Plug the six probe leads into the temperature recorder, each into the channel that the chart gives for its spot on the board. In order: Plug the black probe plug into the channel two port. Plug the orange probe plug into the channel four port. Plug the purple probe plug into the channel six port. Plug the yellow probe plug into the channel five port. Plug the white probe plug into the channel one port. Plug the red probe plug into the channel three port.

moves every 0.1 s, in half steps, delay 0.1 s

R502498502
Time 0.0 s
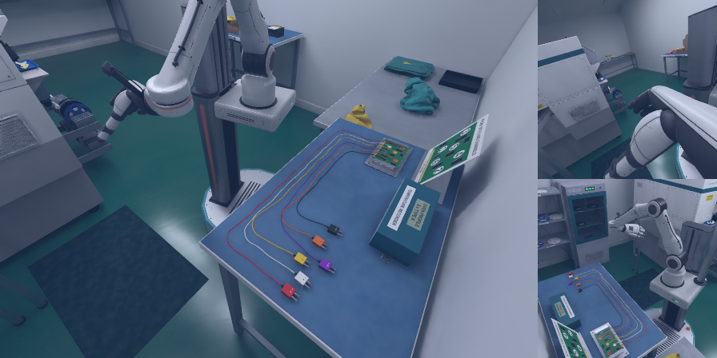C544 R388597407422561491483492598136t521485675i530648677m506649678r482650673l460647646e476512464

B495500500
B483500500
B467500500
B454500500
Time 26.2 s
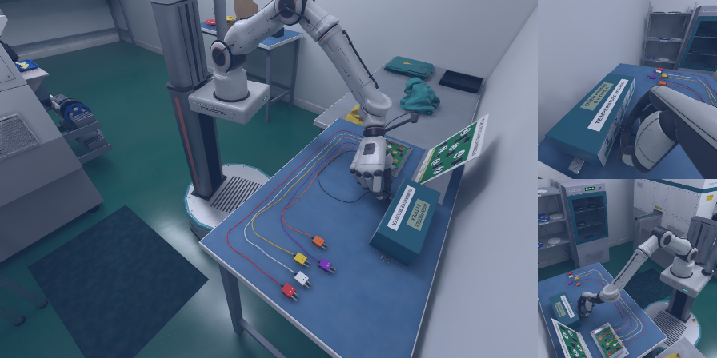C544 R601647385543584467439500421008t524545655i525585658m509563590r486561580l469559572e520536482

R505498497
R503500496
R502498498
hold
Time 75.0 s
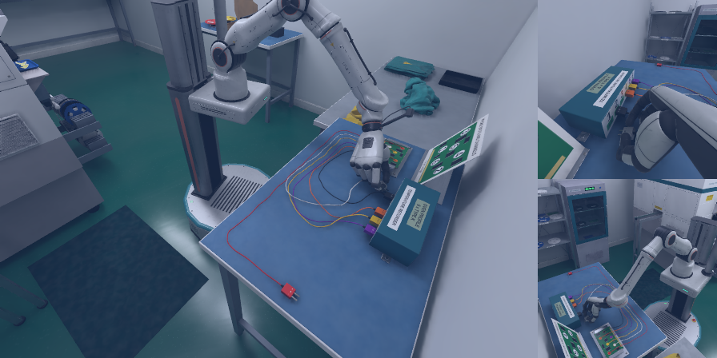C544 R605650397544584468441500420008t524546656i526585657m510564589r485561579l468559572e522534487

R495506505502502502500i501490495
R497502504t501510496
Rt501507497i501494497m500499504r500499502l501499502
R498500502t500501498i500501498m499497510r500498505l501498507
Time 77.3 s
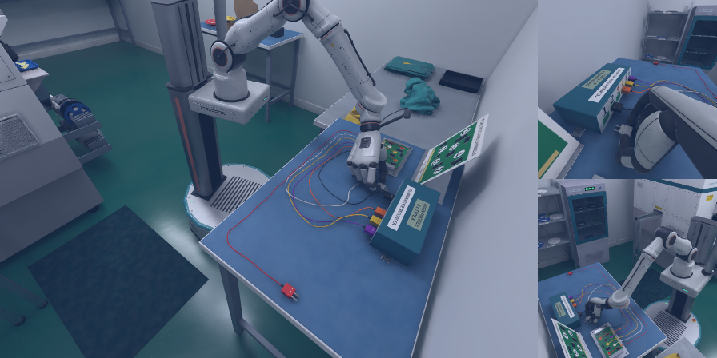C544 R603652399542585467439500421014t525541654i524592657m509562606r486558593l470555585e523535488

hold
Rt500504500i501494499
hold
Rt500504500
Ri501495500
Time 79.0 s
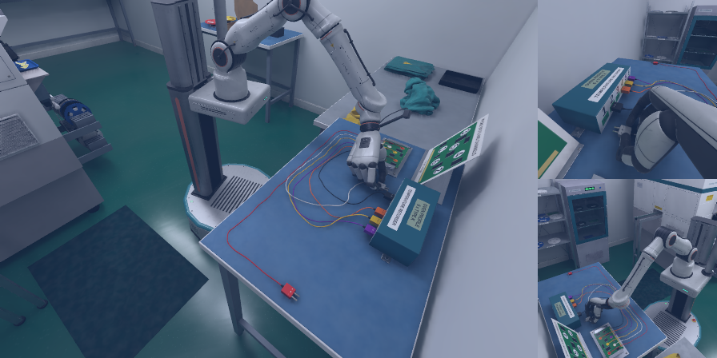C544 R603652399542585467439500421007t524545655i525585657m509562594r486558583l470558576e523535488

hold
Rm500501497r499501498l500501498
R498500500m500502498r499502498l500501498
hold
hold
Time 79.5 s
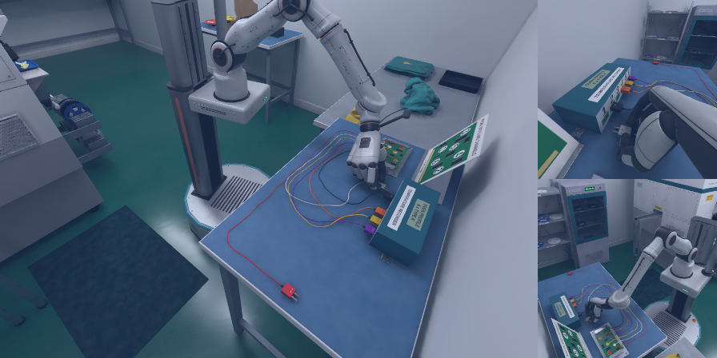C544 R603652399542585467439500421008t524545655i525585657m509563590r486560580l469559573e523535488

R498494498
R497488495
R496478491498502498500
R496474489
R502480488
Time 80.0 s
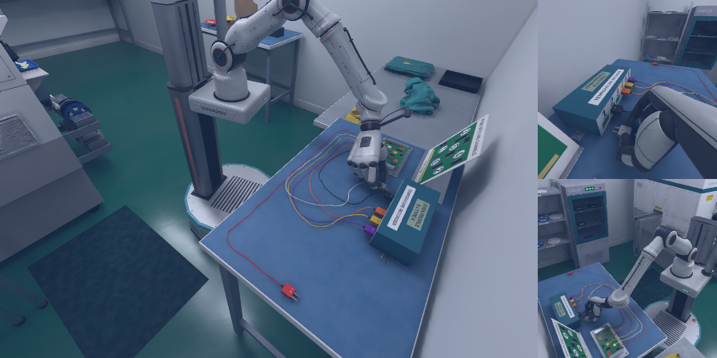C544 R602650398542584467438500421008t524545655i525585657m509564589r486561579l469559572e522534487

R508486489498502500500
R508494493
R505498495
hold
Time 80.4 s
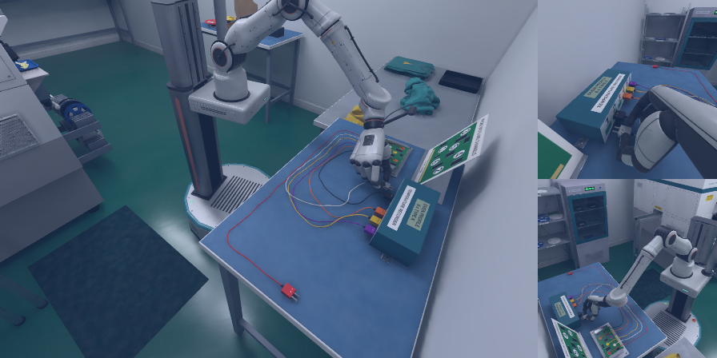C544 R604647396542584466437500422008t524545655i525585657m509564589r486561579l469559572e522534487

hold
R500496502
hold
hold
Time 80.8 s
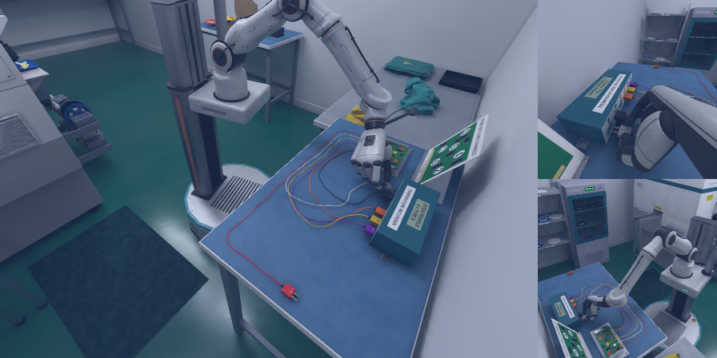C544 R604647395542584466437500422008t525545655i525585657m509564589r486561579l469559572e522534487

R500500500500498500500
R503500496
R505498495
R508498493
R508498493
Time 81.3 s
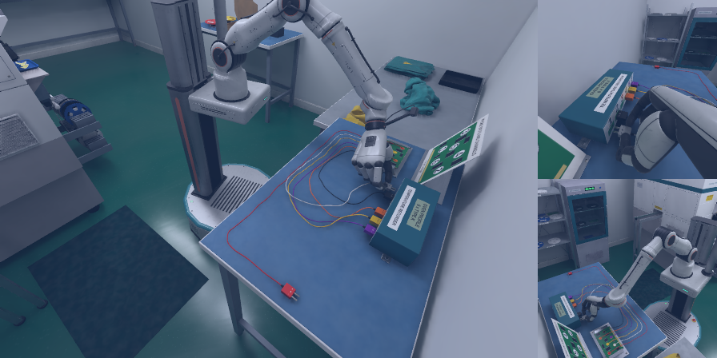C544 R605648395542584466438499421008t524545655i525585657m509564589r486561579l469559572e523535486

R508498493t501510496i502491496r500500501l501500501
R505496495t502516493i503486493m500500501
R504498499t502519491i504482490
R504498499
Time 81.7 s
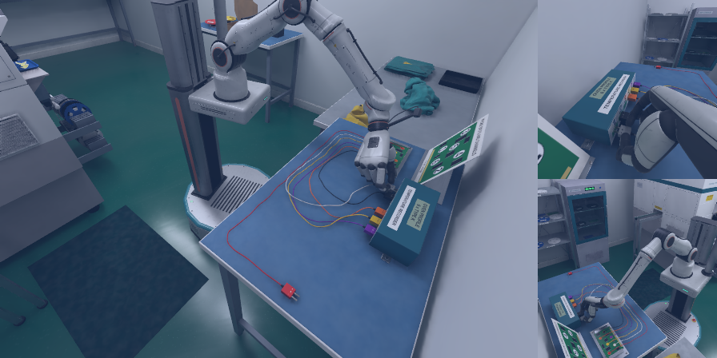C544 R607647393542584466438499422008t525545655i526585657m509564589r486561580l469559573e524537486

R504498499t502520491i503481490m500500499r500501499
R504498499
R504498499l500500499
R504498499
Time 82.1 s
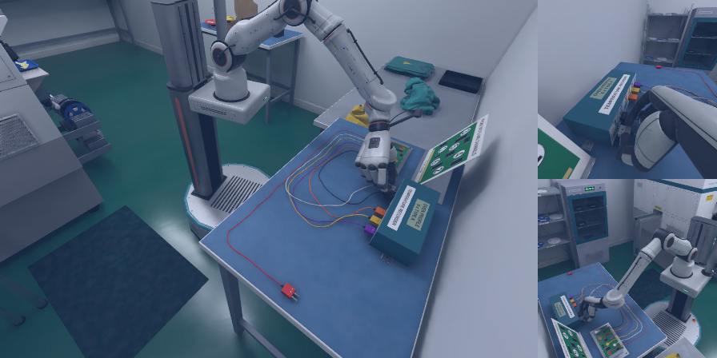C544 R607647393542584466438500422007t525546655i527585657m509564589r486561580l469559573e524537485

R507498497
hold
R507498497
hold
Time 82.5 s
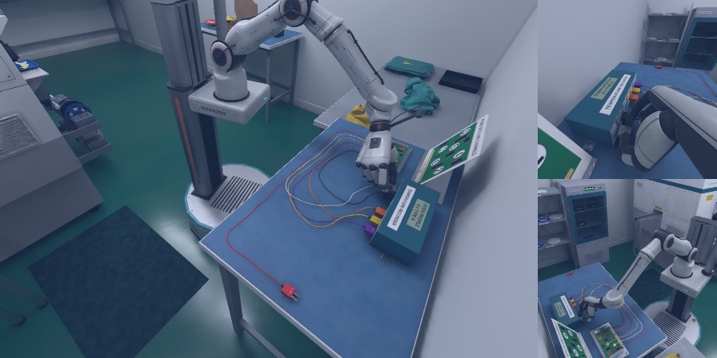C544 R608647392542584466438500422007t525546655i527585657m509563589r486561579l468559572e524538485

hold
hold
hold
R498498502
hold
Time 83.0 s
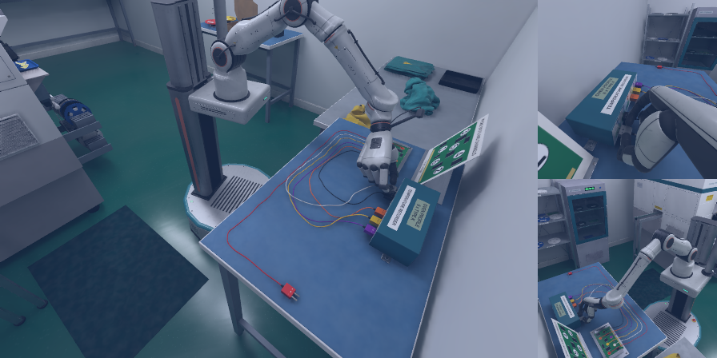C544 R608647392542584466438500422007t523546655i527585658m509563589r486561579l468559572e525538485

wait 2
Rt503514494i501486492
R500498500t501504498i500496498
Rt500499500i500501500
Rt500498500i501502500
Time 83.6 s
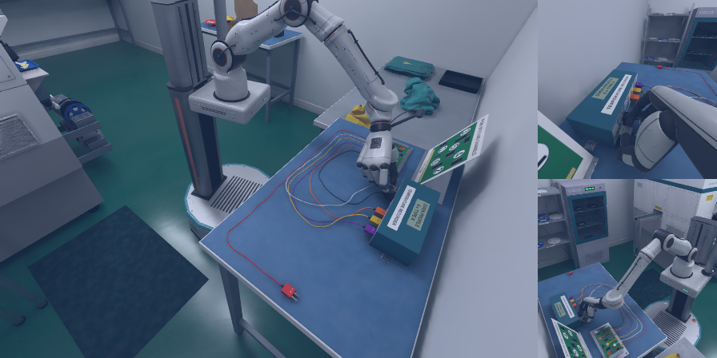C544 R608647392543584466438500421008t524546655i526585658m509563589r486561579l468559572e524538485

Rt500497500i501503500
Rt500499500i500503500m500499503r500499502l500499502
Rm500499504
R497498504t500501500i499501500r500499502
R492496507502500500500i499501500r500499502l501499502
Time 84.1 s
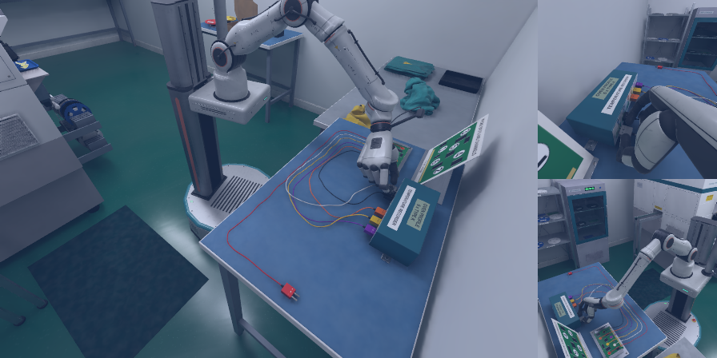C544 R609647392542584466438500421010t524544655i527588657m509563592r486560581l468559573e524538485

R485496513
R478500518t500504500i499496500m499499513r500497512l502497510
R480508518t501505499i500494499
R485514513502500500500t500505500
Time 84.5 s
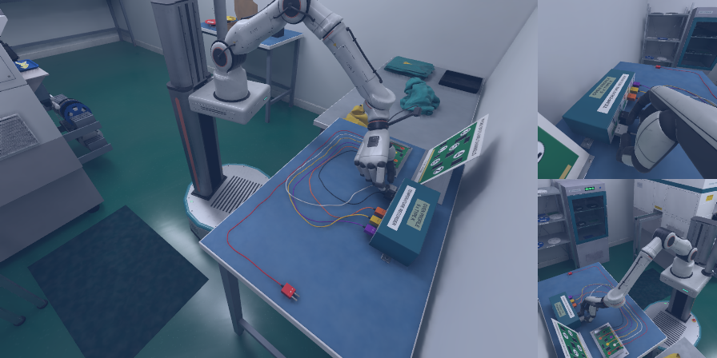C544 R606647395542584467438500421009t524545655i525588657m509562596r486558585l469557577e523535486

R492510507t500503500
Rt500502500i499500500
Rt500502500
Rt500503500i500501500
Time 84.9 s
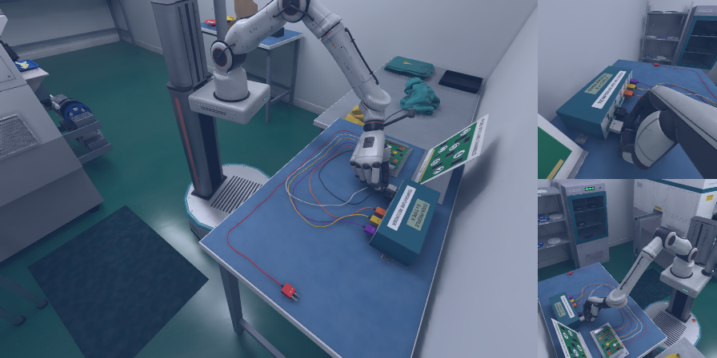C544 R604650396542585467438500421001t524551655i525584657m508561605r486557594l470555584e523535487

Rt501501499i501496499m500501499
Rt501507496i502490496m500500496r500501497l500501497
Rt500501500i500497500m500501500r499500500l500500501
R500498498t500502500i500499500m500500501l500500501
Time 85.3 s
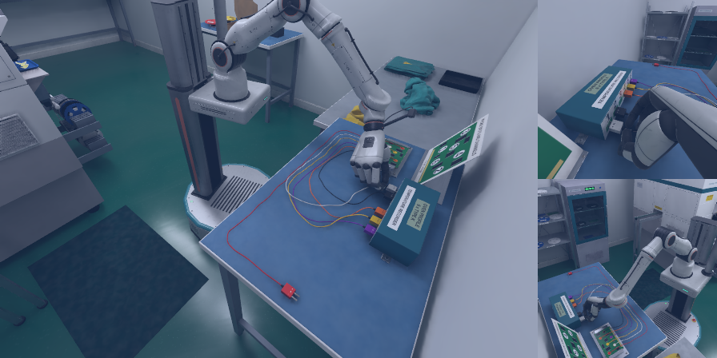C544 R604650396542585467438500421000t525555653i527579655m509562603r486557592l470556583e523535487

R505498497t500505498i500496498m500500498r500500498l501501498
R509498494t500498500i500499500m500500501r500500501l501500500
R514496491t500501500i500497499m500500499r500500498l501500499
R517496487t500496503i500502503m499501503r500500502l500500502
